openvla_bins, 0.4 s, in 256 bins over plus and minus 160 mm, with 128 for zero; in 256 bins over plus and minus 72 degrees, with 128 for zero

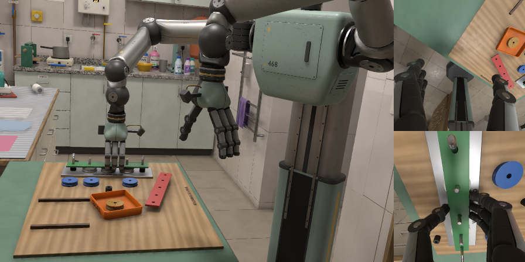R -281 109 1436, -9 97 24, 19 26 -95, 35, tips 0 -28 145, 23 26 146, 0 25 147, -23 25 147. L 21 26 992, -9 97 24, -70 -23 67, 126, tips 0 76 145, 23 -74 147, 0 -74 147, -23 -74 147. Base. Camera 527, 9 -97 -24

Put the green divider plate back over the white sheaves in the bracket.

128 129 128 128 128 128 215 128 85 133 128 186 120 128 167 131 128 189 121 128 128 128 128 128 128 255 128 128 128 128 128 128 128 128 128 128 128 128 128 128 128
